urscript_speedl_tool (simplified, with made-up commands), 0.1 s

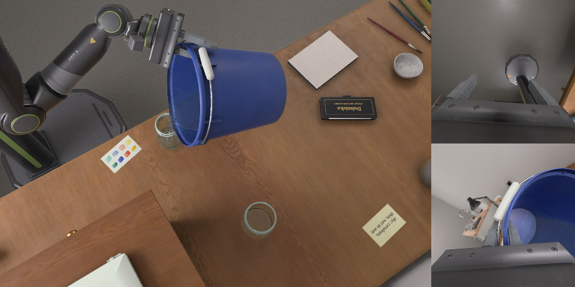R -3 731 502, 95 20 -22, -30 72 -63, 18. L -506 596 1056, 0 100 0, 53 0 -85, 110. Camera 1053, 1 93 37, 100 -1 0

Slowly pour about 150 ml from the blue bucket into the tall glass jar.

right: speedl(in_tool([0.000, 0.000, 0.000, 0.00, 0.00, 0.00]), a=5)
right: rq_move(254)
left: speedl(in_tool([0.000, 0.000, 0.000, 0.00, 0.00, 0.00]), a=5)
left: rq_move(0)
